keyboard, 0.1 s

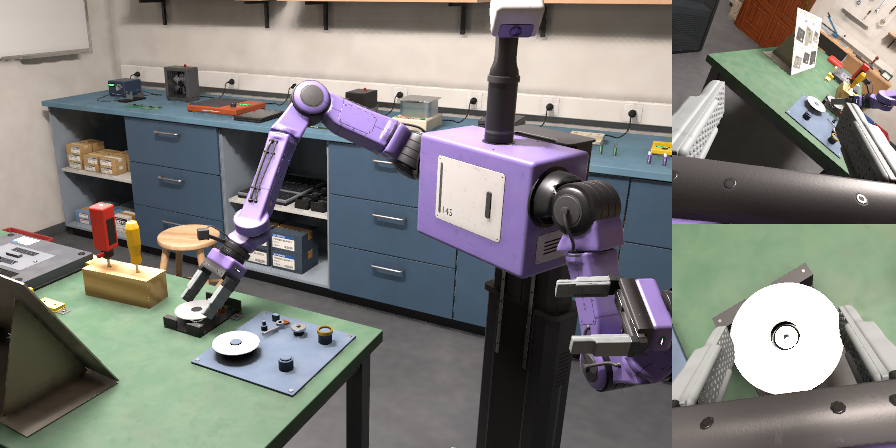R -305 658 1312, -55 71 -43, -62 0 79, 87. L 333 440 837, -99 7 9, 6 -36 93, 94. Base. Camera 698, 0 34 94, 100 0 0

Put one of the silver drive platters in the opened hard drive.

R> f3 x6
